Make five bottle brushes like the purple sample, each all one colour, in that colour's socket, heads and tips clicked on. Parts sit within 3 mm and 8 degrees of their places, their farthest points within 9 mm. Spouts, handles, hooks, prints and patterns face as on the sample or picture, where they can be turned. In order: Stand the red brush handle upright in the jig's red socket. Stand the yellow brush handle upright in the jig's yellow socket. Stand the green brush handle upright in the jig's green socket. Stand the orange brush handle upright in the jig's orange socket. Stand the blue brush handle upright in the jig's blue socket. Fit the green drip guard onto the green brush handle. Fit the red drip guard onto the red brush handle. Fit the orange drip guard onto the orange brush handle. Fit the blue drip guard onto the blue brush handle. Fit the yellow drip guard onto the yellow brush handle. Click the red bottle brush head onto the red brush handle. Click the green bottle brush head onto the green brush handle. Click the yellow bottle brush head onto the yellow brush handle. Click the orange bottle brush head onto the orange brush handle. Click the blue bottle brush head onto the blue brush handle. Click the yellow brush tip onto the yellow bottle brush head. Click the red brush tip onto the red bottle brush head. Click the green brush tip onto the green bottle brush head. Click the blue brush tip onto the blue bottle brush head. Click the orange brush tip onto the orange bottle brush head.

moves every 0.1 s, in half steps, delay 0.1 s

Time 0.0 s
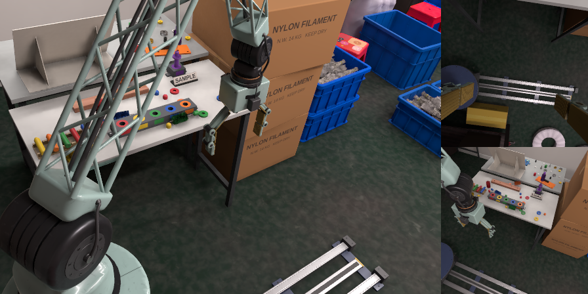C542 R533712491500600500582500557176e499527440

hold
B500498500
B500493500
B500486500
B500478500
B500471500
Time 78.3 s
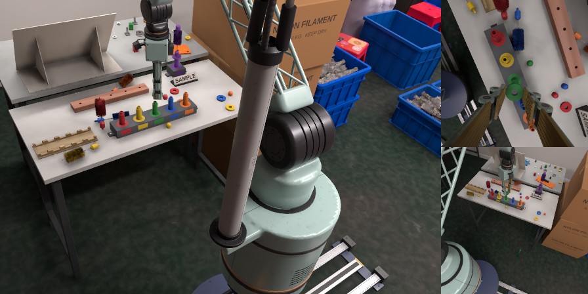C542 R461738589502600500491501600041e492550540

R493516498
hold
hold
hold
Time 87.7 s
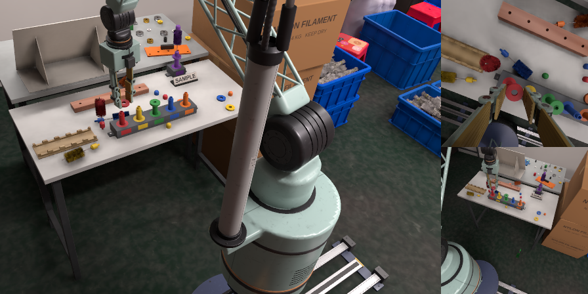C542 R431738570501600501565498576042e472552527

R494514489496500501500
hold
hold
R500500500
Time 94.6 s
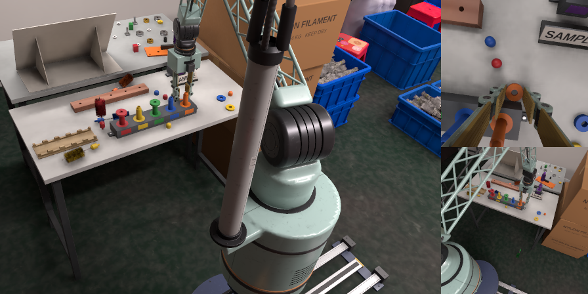C542 R486769625500600500582500557041e507582571

hold
R500484500
R500464500
R500440500500508500500
R500426500500516500500
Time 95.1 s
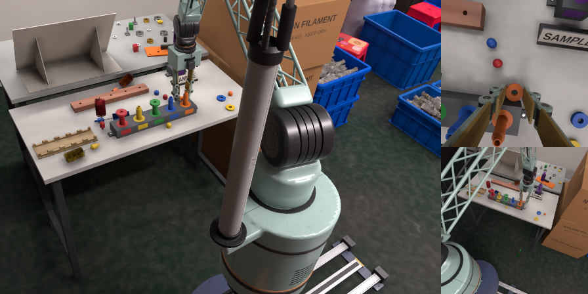C542 R486764625500600501582500557041e507579570

R501414497500524500500
R502404493500528500500
R506404481500532500500
R512414464497532499500
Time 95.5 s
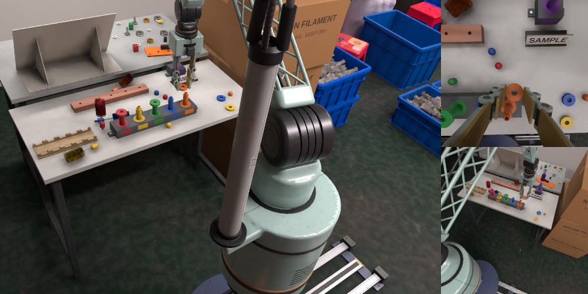C542 R486746624499600502591500541041e510566563

R516444445496530499500
R518476438496526499500
R515506448496520499500
R510520464496514499500
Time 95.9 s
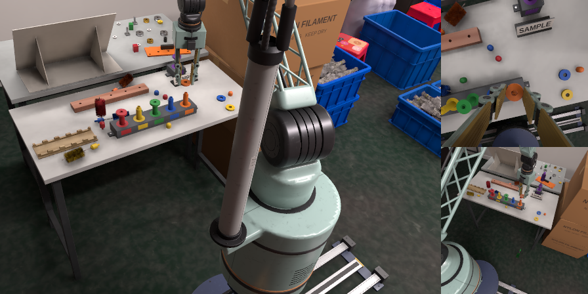C542 R489736615499600502597500523041e513553554

R505522483
R502518493
hold
R500504500
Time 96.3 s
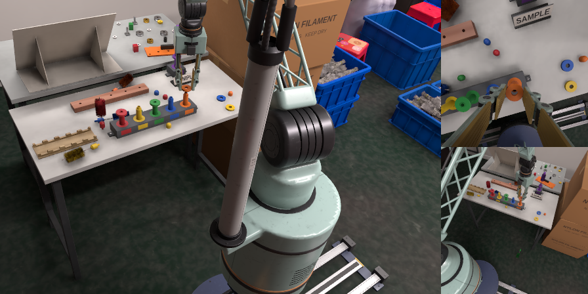C542 R490740610500600500599500517041e513554554

hold
hold
R500510500
R500520500
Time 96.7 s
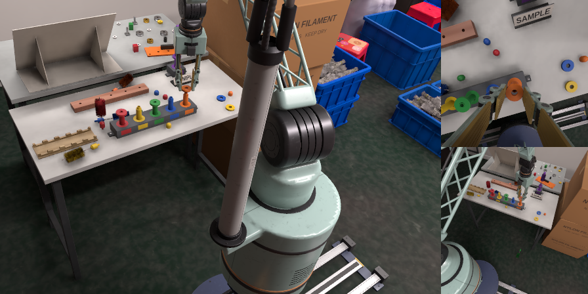C542 R490740610500600500599500517041e513554555

R499528503
R498526501
R500520500
R500516500
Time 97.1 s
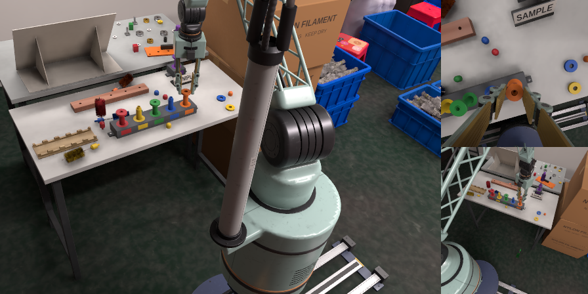C542 R490746610500600500599500517041e512557557

hold
hold
R500500500
hold
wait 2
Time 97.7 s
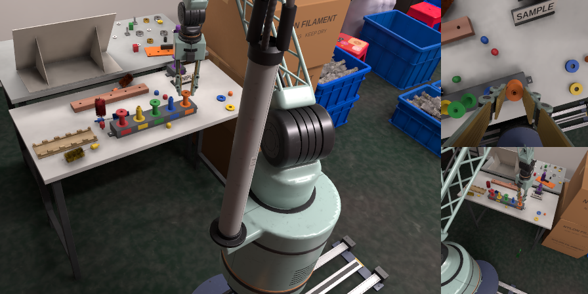C542 R490747610500600500599500517041e511558558

hold
R500500500500500500514
hold
hold
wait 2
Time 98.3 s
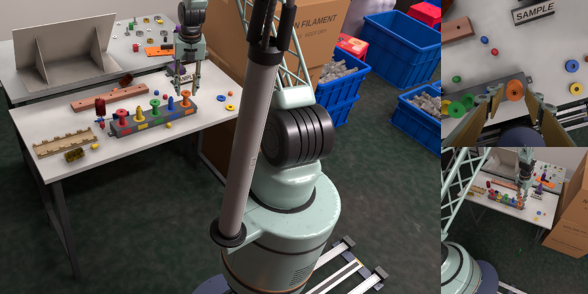C542 R490747610500600500599500517055e511558558

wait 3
R500484500
R505466502499502498500
R525454516500506500500
R548460533500512500500
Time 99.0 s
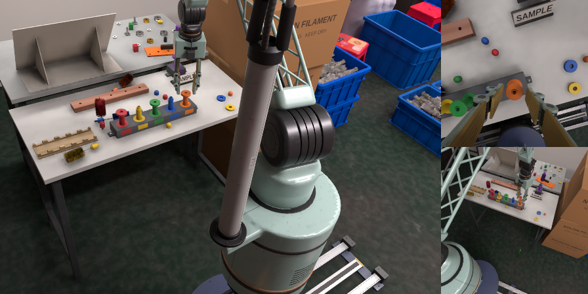C542 R490743611500600500599500517055e512556556

R572476552498516501500
R585492558498520501500
R590510565500520500500
R592518564501520497500
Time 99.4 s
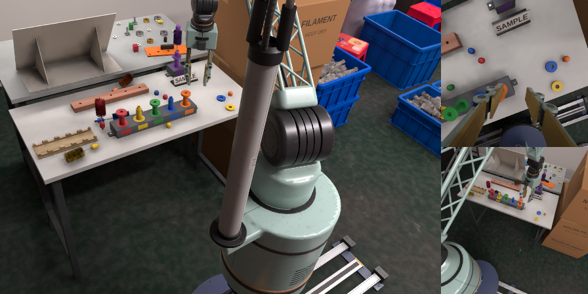C542 R503738620499600500600501506055e522554559

R587528562501520497500
R583542559501520497500
R572548552504518499500
R560548542504516499500
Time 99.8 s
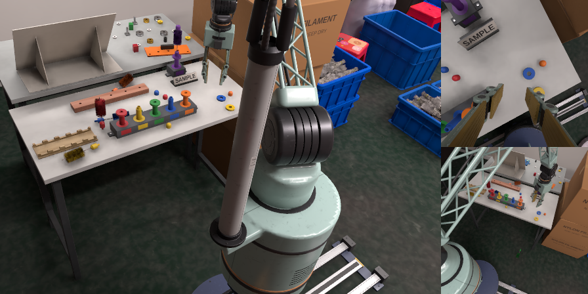C542 R521743632499600499600501492055e535562567

R541544530504512499500
R523538517503508497500
R510528509503504497500
R503518503
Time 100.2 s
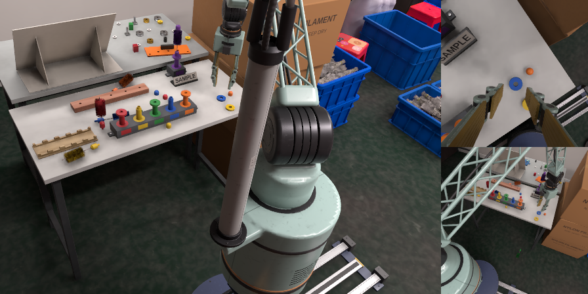C542 R530752639499600499599501483055e541570574

hold
hold
hold
hold
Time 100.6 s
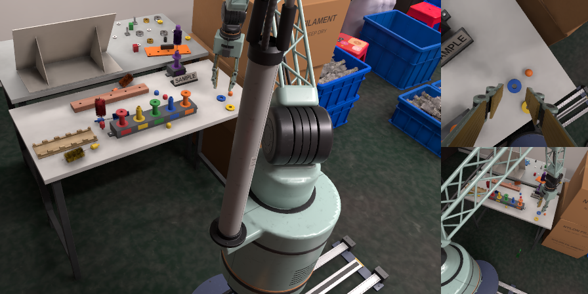C542 R531755640500600500598500482055e540572575

R500526500
R501552502
R501570502
R500564500
